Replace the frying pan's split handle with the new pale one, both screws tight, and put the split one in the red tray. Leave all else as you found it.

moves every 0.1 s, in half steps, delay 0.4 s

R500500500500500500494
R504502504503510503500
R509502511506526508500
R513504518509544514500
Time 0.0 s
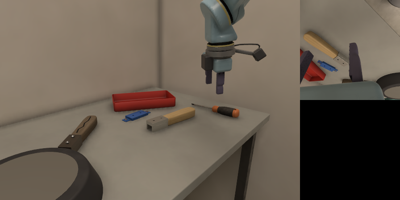C518 R542541383510599511509510401072e555453306

R518506525512560519500
R522508529512572525500
R526510533511582529500
R528510537510588534500
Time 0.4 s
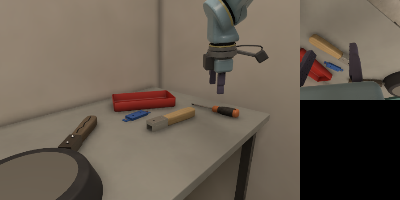C518 R543541385507599513495513401066e556453306

R528510537507590537500
R528510537504590539500
R528510537501588540500
R529510539498588542500
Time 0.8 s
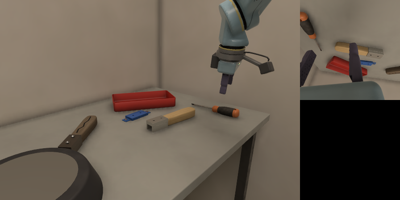C518 R548543391497598520441514421066e557454308

R528508537497588544500
R529508536493586545500
R527508536492582547500
R528510537489580550500
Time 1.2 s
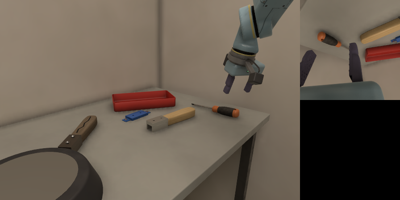C518 R554545399485595528403491476066e559455313

R529508536485580551500
R529508536482580554500
R527508536479576554500
R528508537478574556500
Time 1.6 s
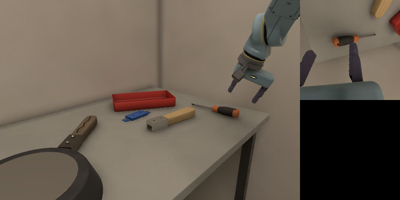C518 R560547407473589537417459538066e561457319

R528510537476572557500
R528508535472570559500
R529508536471568560500
R528508535471562557500e525524537
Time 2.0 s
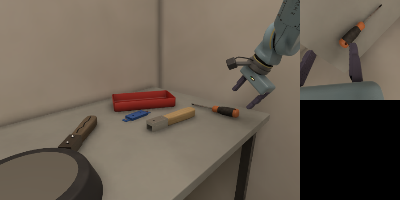C518 R567549415462582544475445580066e565460327

R524506530472552553500
R516510526477542545500
R508518527481532535500
R494530527488518522500
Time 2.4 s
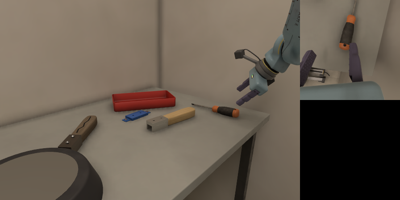C518 R573551423452572550540467585066e568465336

R480544530495508509500
R475538523
R488518510500500500500
hold
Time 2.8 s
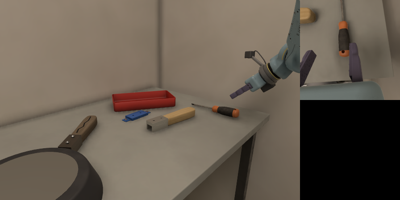C518 R576554429446565553569498572066e572470343

hold
R499504499501500499490
R490526505
R483550512500502500485
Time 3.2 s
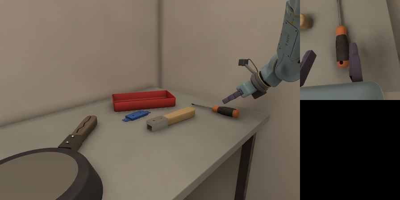C518 R572560433446565553570500571066e572474349

R486552509
R490538502500502500500
R494532497
R494530497
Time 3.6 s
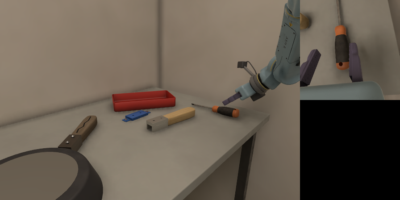C518 R571564434446565554571500571052e572475350

R500518497
hold
R500500500
R500500500500500500460
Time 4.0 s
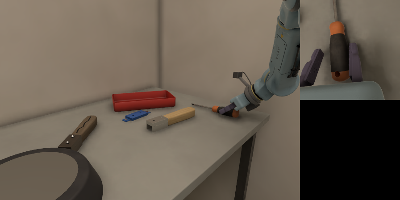C518 R569573434447565555571500570050e572479355

R500500500500500500460
R500500500500500500460
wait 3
R500500500500500500460
R500500500500500500464
hold
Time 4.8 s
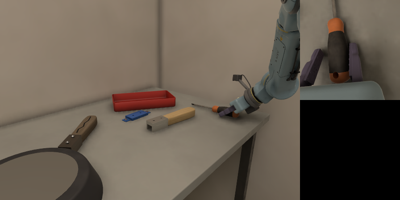C518 R569574434447565555571500570050e572481356

hold
hold
hold
R500470500
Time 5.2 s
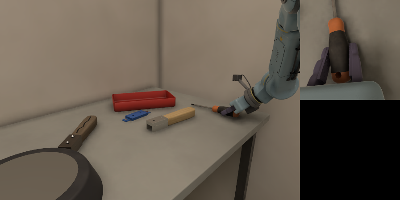C518 R569574434447565554571500570033e572481356

R496440499
R477426489494500495500
R456434480487500488500
R430442467480500478500
R412450459475500474500
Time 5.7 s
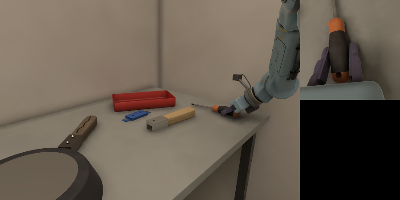C518 R569572434447565554571500570032e572479355

R402454458472500471500
R407456459472500471500
R408456458472500474500
R405454455471500473500
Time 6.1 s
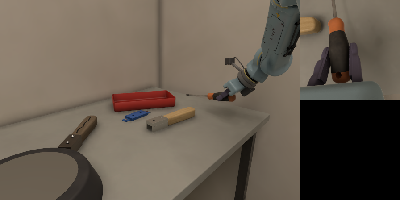C518 R560558430453574548571500570032e561470344

R405454455471500473500
R401452456469500471500
R404456456469500471500
R407462456472500471500
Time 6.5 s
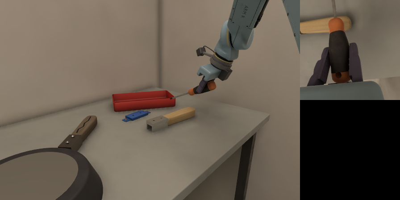C518 R539548421470590531571499571032e544464333

R434496468480500481500
R467538485490500490500
R490544496
R497520500
